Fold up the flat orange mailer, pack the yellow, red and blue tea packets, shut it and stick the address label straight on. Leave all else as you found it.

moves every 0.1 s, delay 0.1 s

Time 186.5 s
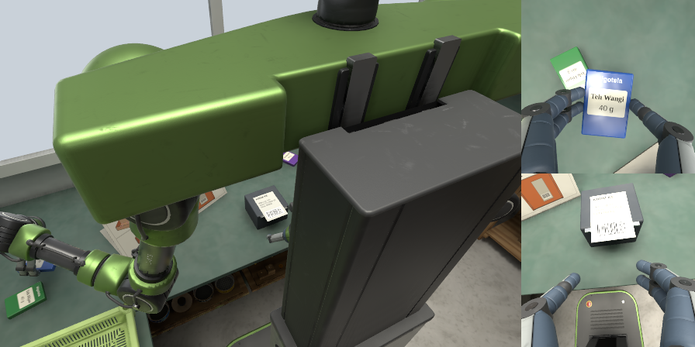C543 R520699397470577557590503542079t500451645i512547647m488548646e636636379 L345696370473596498492500600061t500537645i512460647m488459646e443661333

L583482492500519499500
L584484497500519499500
L584485504500520499500
L583487512500520499500
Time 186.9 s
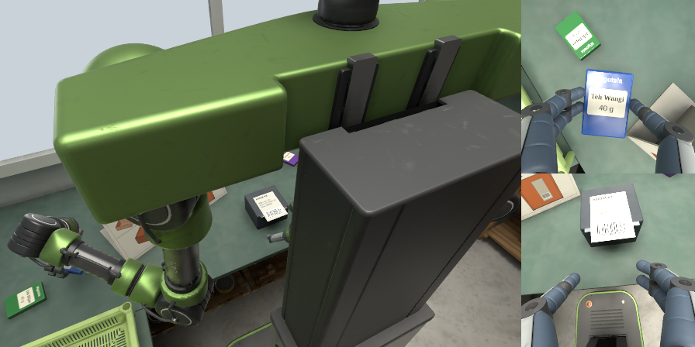C543 R520699397470577557590503542079t500451645i512547647m488548646e636636379 L375689368473596504516500599061t500537645i512460647m488459646e468665327

L580488520500520499500
L578490528500520499500
L574491537500520499500
L570493545500520499500
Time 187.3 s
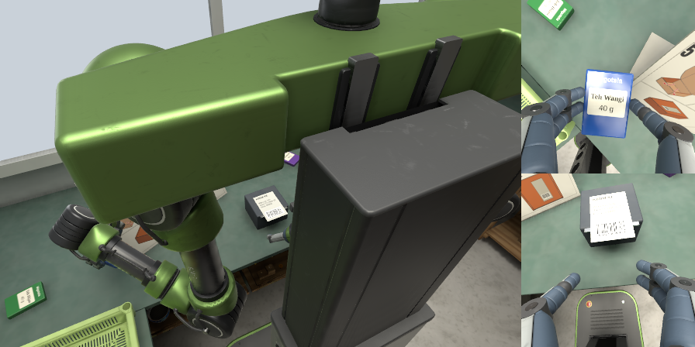C543 R520699397470577557590503542079t500451645i512547647m488548646e636636379 L398686374475596509535500594061t500537645i512460647m488459646e480664322

L564494552500520499500
L559496558500520499500
L545496550501516499500
L527498532
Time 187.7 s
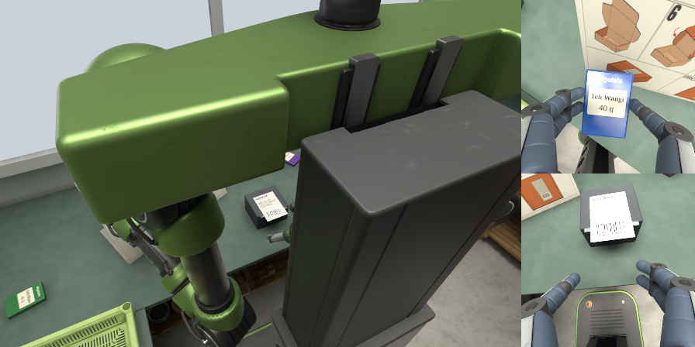C543 R520699397470577557590503542079t500451645i512547647m488548646e636636379 L420684390477596514555501584061t500537645i512460647m488459646e482663315

hold
hold
hold
hold
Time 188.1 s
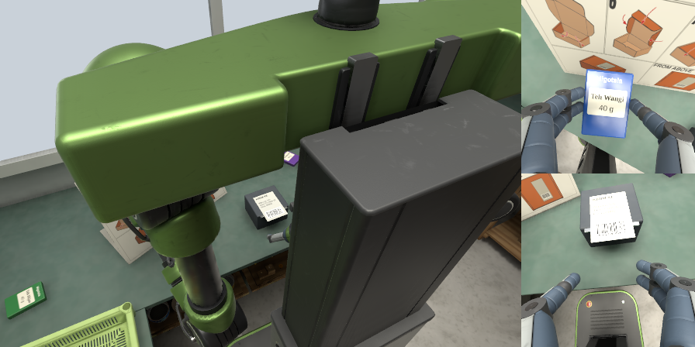C543 R520699397470577557590503542079t500451645i512547647m488548646e636636379 L426683398479596516562500579061t500537645i512460647m488459646e479663315

hold
B499496500
B497490500
B495484500
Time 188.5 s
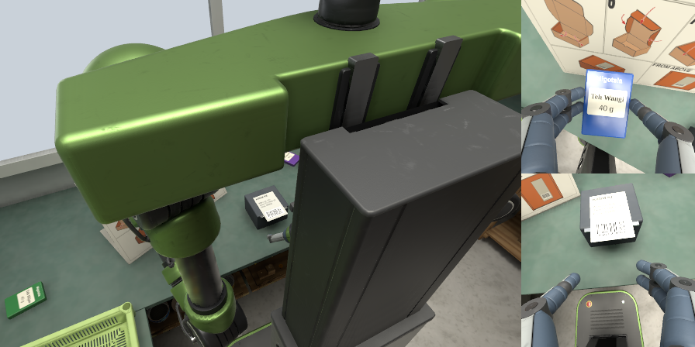C543 R520699397470577557590503542079t500451645i512547647m488548646e636636379 L427684398480597516562500579061t500537645i512460647m488459646e479663315

B493477500
B492471500
B490465501
L502499500 B488460501
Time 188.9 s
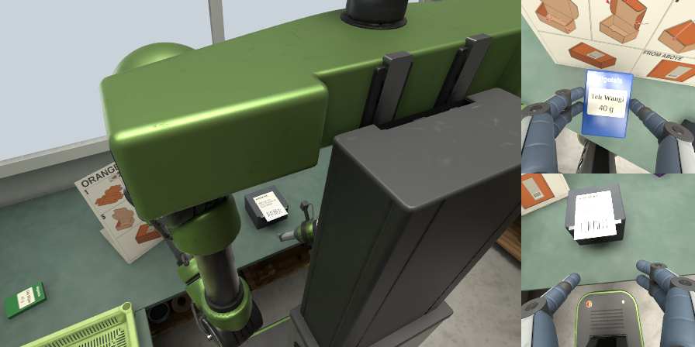C543 R532699399471577557590503542079t500451645i512547647m488548646e650636381 L438683400480597516562500579061t500537645i512460647m488459646e493663317

B486455500
B485450500
B484445501
B483442501
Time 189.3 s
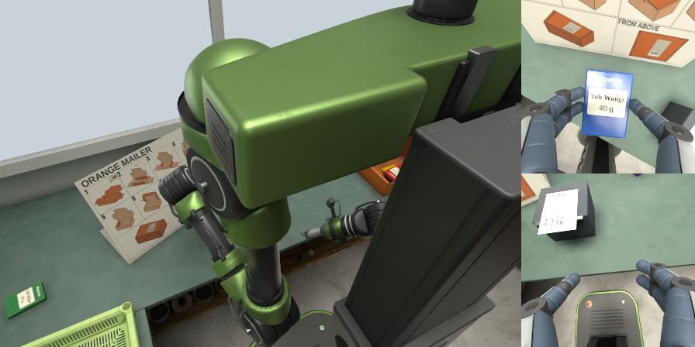C543 R550699401470577557590503543079t500451645i512547647m488548646e666636383 L456684403480597516562500579061t500537645i512460647m488459646e509663320

B482439500
B481436500
B481433501
B480432501
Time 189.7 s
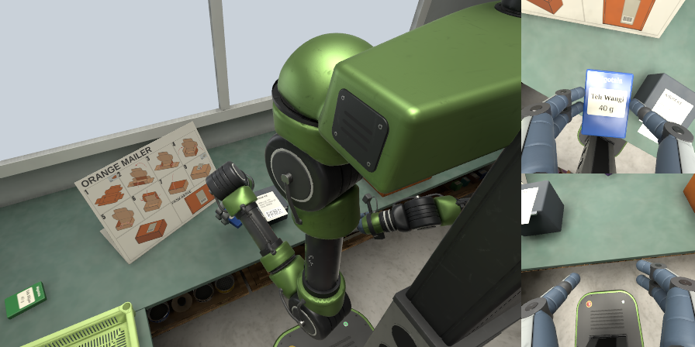C543 R577699406470577557590503543079t500451645i512547647m488548646e693636388 L484683407479597516562500579061t500537645i512460647m488459646e537663324

B480431501
B480430501
B480430500
B480432500
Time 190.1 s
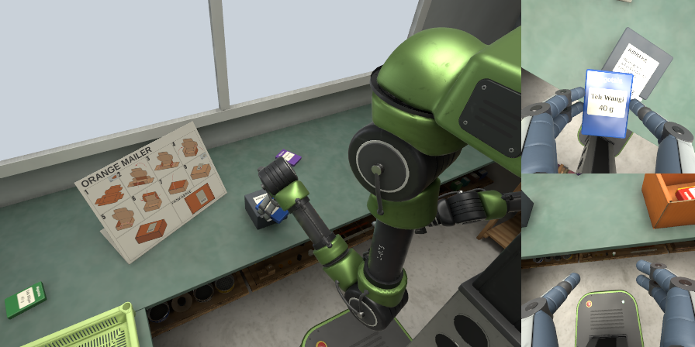C543 R608699411470577557590503543079t500451645i512547647m488548646e724636393 L515683411479596516561500579061t500537645i512460647m488459646e568663329

B480434501
B481435501
B482438500
B482441500
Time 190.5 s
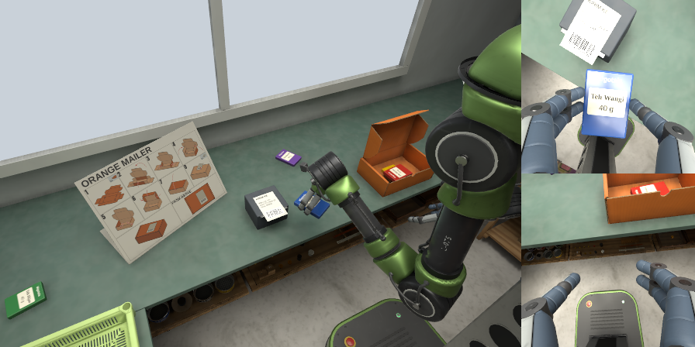C543 R642699416470576557590503543079t500451645i512547647m488548646e761636399 L549683417479596516561500579061t500537645i512460647m488459646e605663335

B483445501
B485449501
B487454500
B488459500
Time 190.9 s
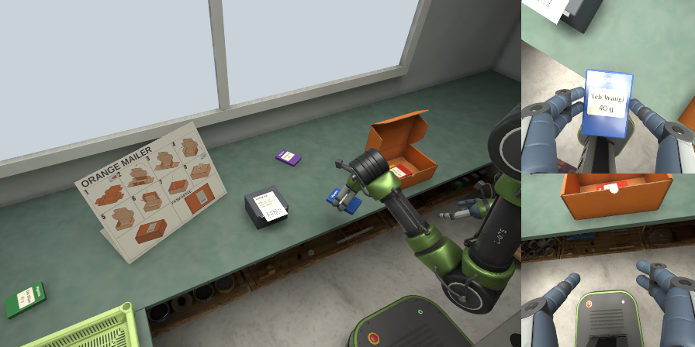C543 R664699419470576557590504543079t500451645i512547647m488548646e780636402 L571683420479596516561500579061t500537645i512460647m488459646e623663337

B489464501
B491470501
B493476500
B495483500
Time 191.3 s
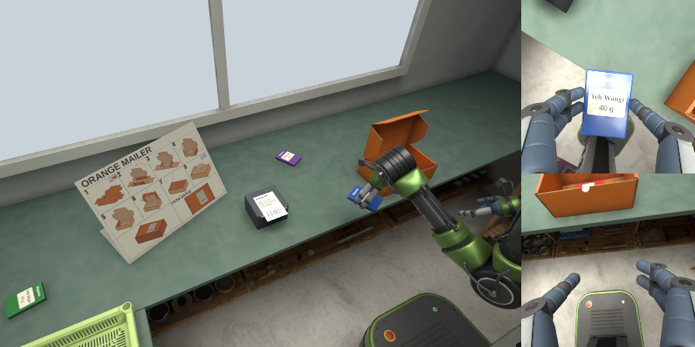C543 R680699422470576557590504543079t500451645i512547647m488548646e796636405 L587683422479596516561500579061t500537645i512460647m488459646e640663340

B497489500
hold
hold
hold
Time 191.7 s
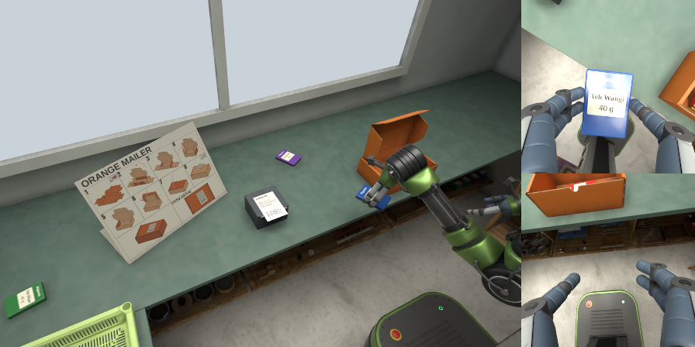C543 R686699423470576557590504543079t500451645i512547647m488548646e801637406 L592683423479596516561500579061t500537645i512460647m488459646e645663341

hold
hold
hold
L515502515500505500500
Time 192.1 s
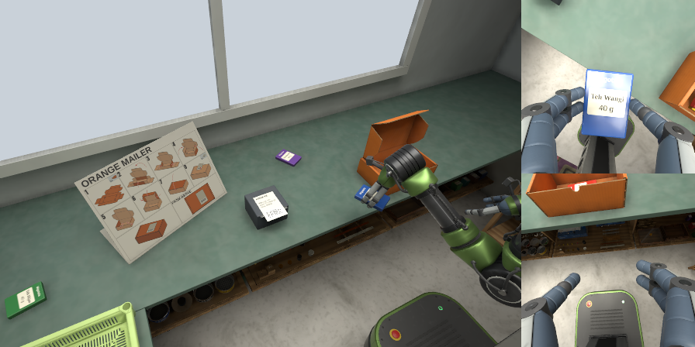C543 R685699423470577557590503543079t500451645i512547647m488548646e801636406 L592683423479597516561500579061t500537645i512460647m488459646e645663341

L529506531500511500500
L541508544500515500500
L545509549500516500500
L547509550500517500500
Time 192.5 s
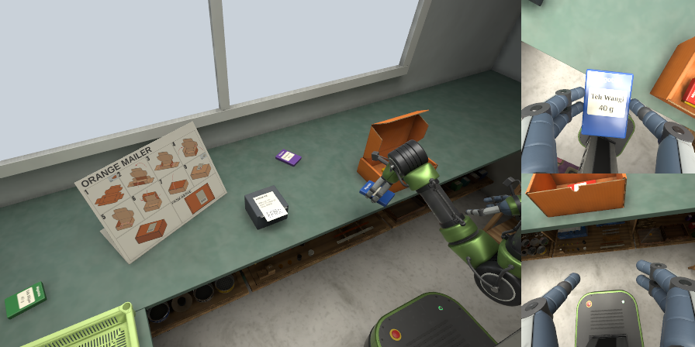C543 R685699423470577557590503543079t500451645i512547647m488548646e801636406 L599685431480596518568500573061t500537645i512460647m488459646e642664342

L548509550501517499500
L548509550501517499500
L547509549501517499500
L547508550500517499500
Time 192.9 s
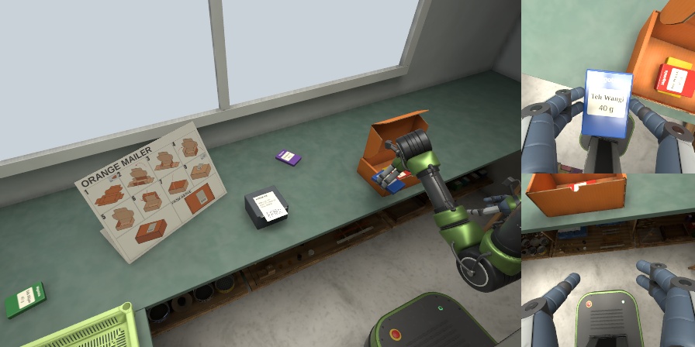C543 R685699423470577557590503543079t500451645i512547647m488548646e801636406 L616688450484597521582501557061t500537645i512460647m488459646e635665353

L547508550500517499500
L545507552
L542506554501507499500
L533510552
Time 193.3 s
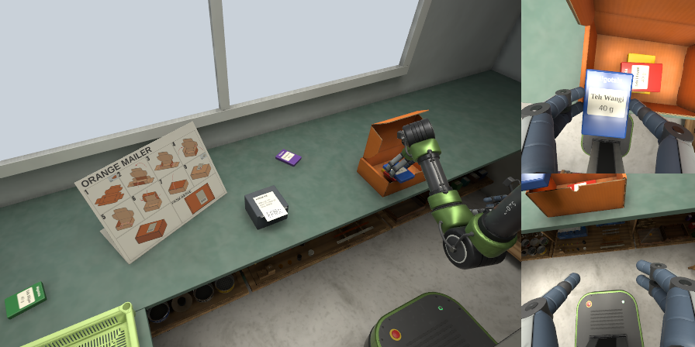C543 R685699423470577557590503543079t500451645i512547647m488548646e801636406 L630691465488597522590501544061t500537645i512460647m488459646e633664363

L523516547
L512527533
L504535518
L500535507
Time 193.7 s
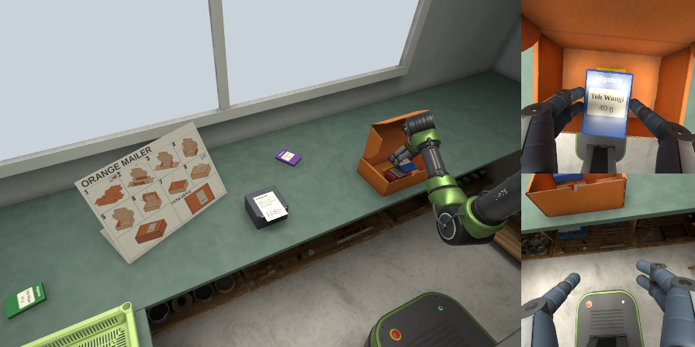C543 R685699423470577557590503543079t500451645i512547647m488548646e801636406 L639696481489597523591500542061t500537645i512460647m488459646e633661376

L499529501
L499518499
hold
hold
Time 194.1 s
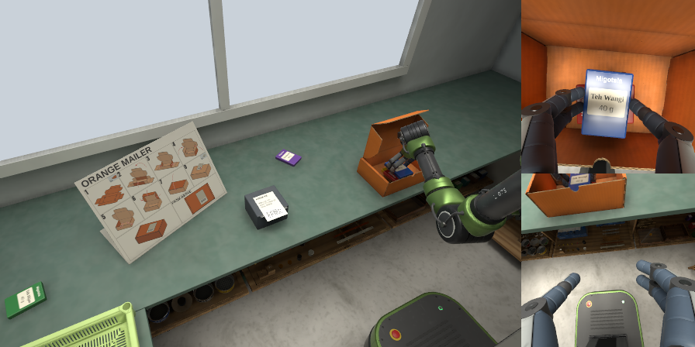C543 R685699423470577557590503543079t500451645i512547647m488548646e801636406 L639706483489597523591500542061t500537645i512460647m488459646e633661377

hold
R480505512504501501500 Lt500492499i500509499m500505500
R459510525509503503500 L499501499500500500500t500497500i500503500m500502500
R443514535512504504500 L499500499t500501500i500499500m500499500
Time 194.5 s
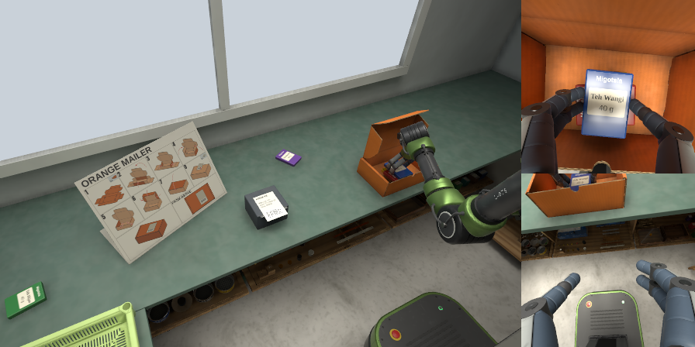C543 R684699424470576558590503543079t500451645i512547647m488548646e800637404 L639707483489597524591500542061t500538645i512460647m488459646e633661376

R438515539513504504500 Lt500502500i500498500m500498500
R437516541513504504500 L499499499t500503500i500497500m500496500
R437516541514504504500 Lt500504500i500496500m500495500
R437516541514504504500 Lt500508500i500495500m500492500
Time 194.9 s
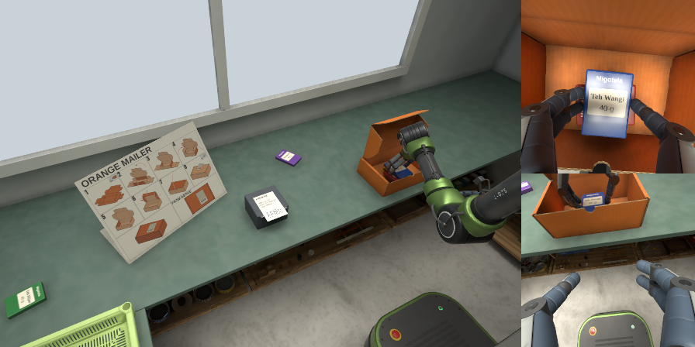C543 R665704436469566569592501539079t500451645i512547647m488548646e782651394 L639707483489597523591500542065t500540645i512458647m488458646e633661377

R441514538513504504500 L501496497i500497500m500492500
R457510527509503503500 L504482491t500504500
R476505513505501502500 L508467482m500500501
L514459469m500504500
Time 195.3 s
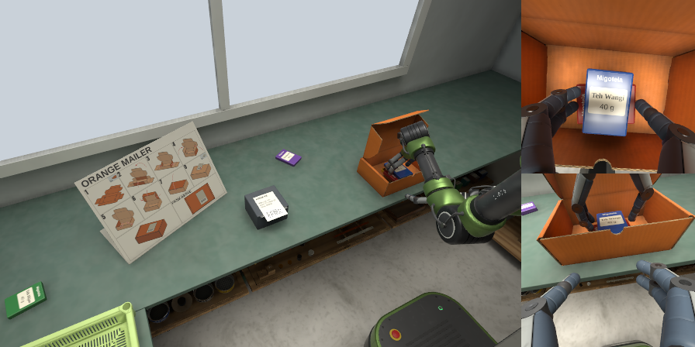C543 R646709449470554579594500535079t500451645i512547647m488548646e761660395 L639705482489597523591500542079t500547645i512454647m488450646e634662376

L518460461
L515473467
L508485481
hold
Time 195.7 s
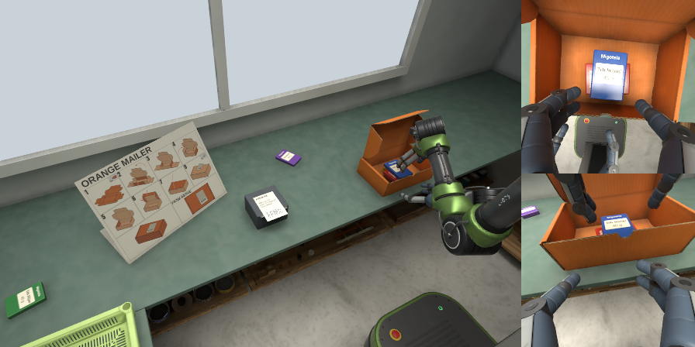C543 R644709450470552580594500535079t500451645i512547647m488548646e759661395 L644693472489596524591500542077t500547645i512454647m488453646e635663368

hold
hold
hold
hold
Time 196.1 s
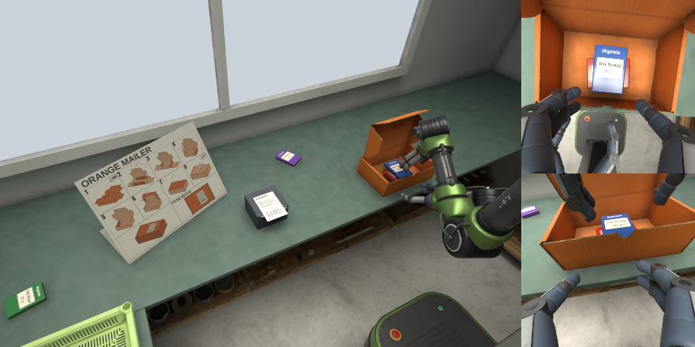C543 R643709451470552580594500535079t500451645i512547647m488548646e759661395 L644692470489597524591500542077t500547645i512454647m488453646e635663367

hold
R500499498 L501499498
R500499498
hold
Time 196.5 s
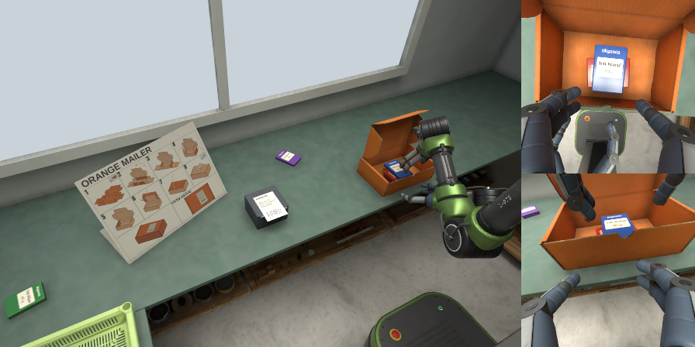C543 R644709450470552580594500535079t500451645i512547647m488548646e759661395 L644692470489597524591500542077t500547645i512454647m488453646e635663367

hold
R497499507 L483499481499498500500t500504500i500496500m500496500
R494499515 L465499464497497500500t500511500i500488500m500489500
R491498521 L447499454496495500500i500489500
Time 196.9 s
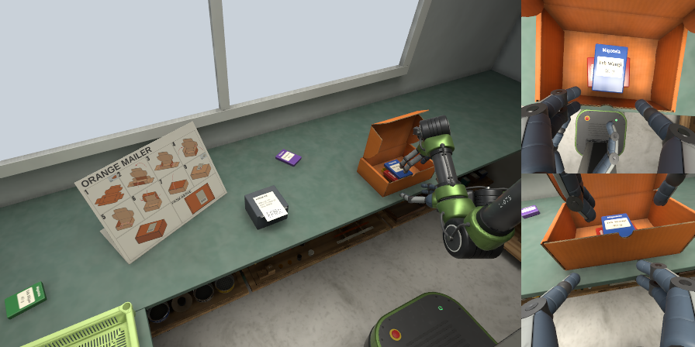C543 R643709451470552580594500535079t500451645i512547647m488548646e759661395 L643692469489597523591500542078t500548645i512453647m488453646e635664366

R490498521 L439498456495494500500
R492498515 L432496466494493500500
R496499509 L428493478494492500500
L425491493493492501500
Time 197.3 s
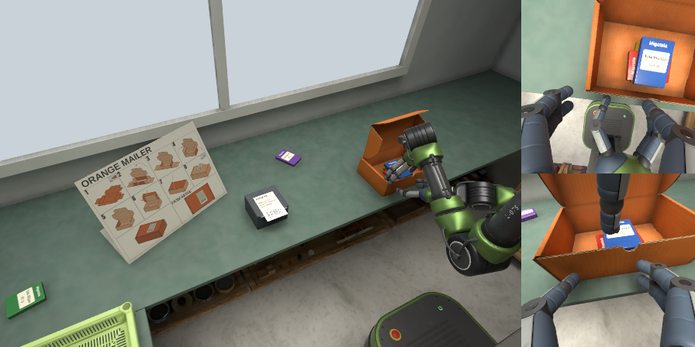C543 R640709457470552580594500535079t500451645i512547647m488548646e754662394 L625691455488598518588502548098t500558645i512443647m488443646e634664357

L425489505493492501500
L426487518492491501500
L429485529492491501500
Rt500500501 L434483539491490501500
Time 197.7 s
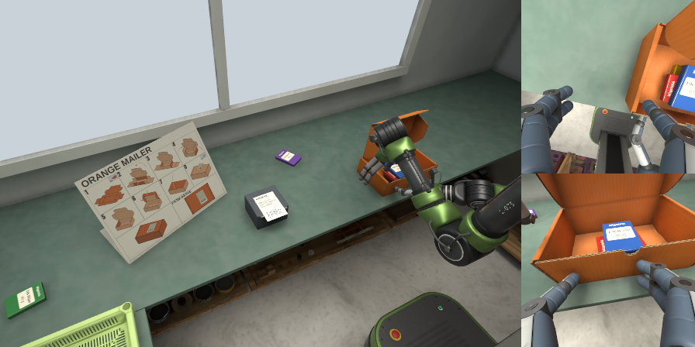C543 R640709458470552580594500535079t500451645i512547647m488548646e754662394 L601688455487599510583505555098t500558645i512443647m488443646e628663367

L440483547491490501500
L448482555491489501500
R501500499 L457482562492489501500
L471481568492489501500
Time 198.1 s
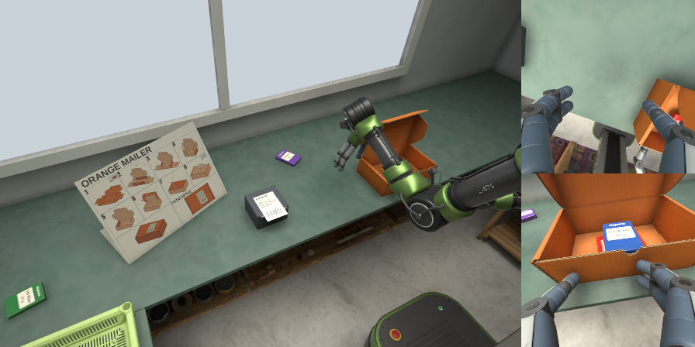C543 R640709458470552580594500535079t500451646i512547647m488548646e754662394 L580684469487599498576512563098t500558645i512443647m488443646e614655388

L485482572492489500500
L505484572492489500500
Rt500500499 L523486569492489501500
L543489560492489501500
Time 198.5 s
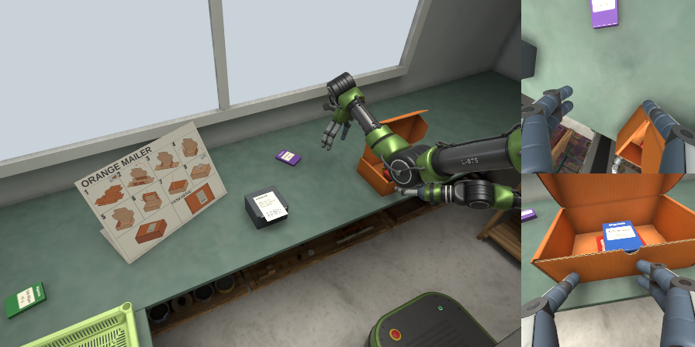C543 R640709458470552580594500535079t500451646i512547647m488548646e754662394 L572678492488598485568519571098t500558645i512443647m488443646e605637411

L558492550492489501500
L568496538492489501500
L574499528491488500500
L577501519491488500500
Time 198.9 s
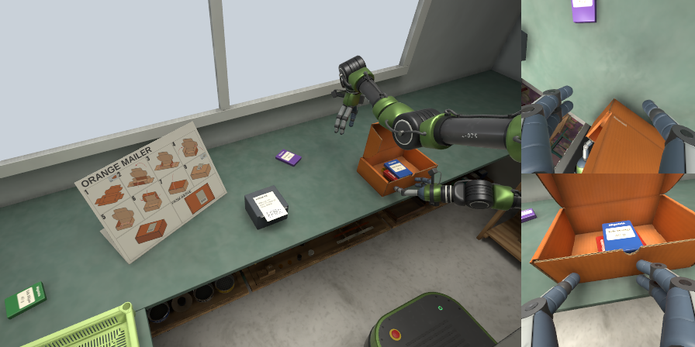C543 R640709458470552580594500535079t500451645i512547647m488548646e754662394 L588676509490596474558527577098t500558645i512443647m488443646e610621428

L575502511491488500500
L558502498494492501500
L538503485496496503500
L523507474496501506500
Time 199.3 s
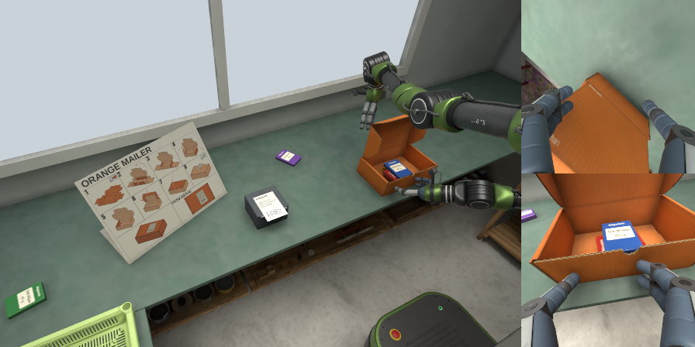C543 R640709458470552580594500535079t500451645i512547647m488548646e754662394 L613676514494592462547536580099t500558645i512443647m488443646e622615434

L516511470494503509500
L514516470493505512500
L513519472492505513500
L512523475492505512500
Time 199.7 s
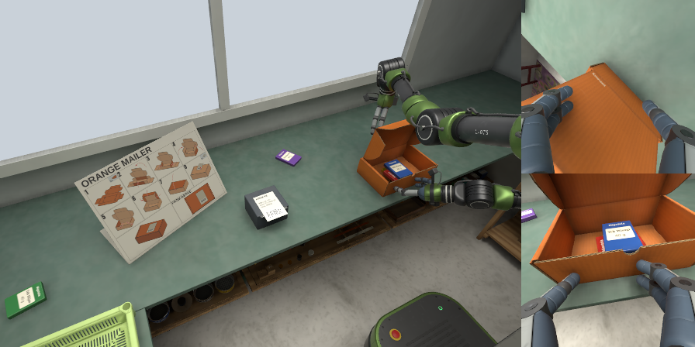C543 R640709458470552580594500535079t500451645i512547647m488548646e754662394 L618679506485589458546544577098t500558645i512443647m488443646e627624430

Rt500500501 L510526478492505512500
L507530482493505510500m500500501
R501498497 L506531485494504509500m500501501
R507489483 L504526489495503507500
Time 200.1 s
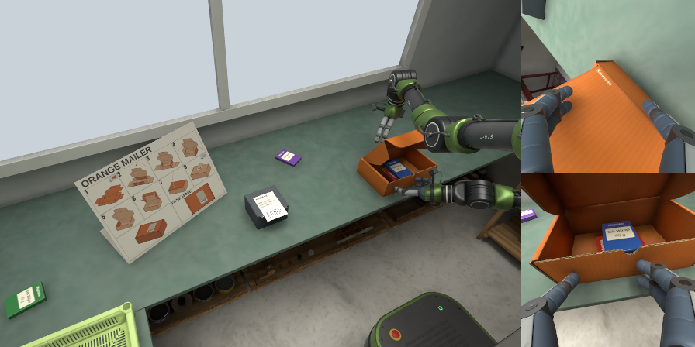C543 R640709458470552580594500535079t500451646i512547647m488548646e754662394 L621687499471582451544557570099t500558645i512443647m488441646e632627427

R514476470500500499500 L502519492496502505500m500504501
R518460474498499497500 L502513494498502504500m500505501
R520448488495498494500 L501510495499501503500m500505501
R519441501493497491500 L501507496m500505501
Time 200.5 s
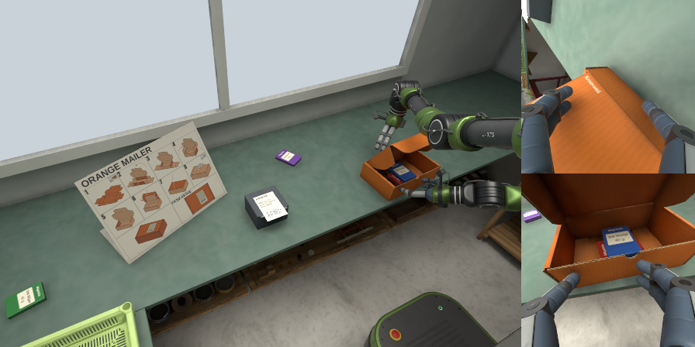C543 R644703452470553579593499536079t500451646i512547647m488548646e760661394 L622695496464577447542564565100t500558645i512443647m488440647e635626429

R516438507492496490500
R509441512493496491500 L500501499500500500500m500502500
R501447518496497494500
R493465525
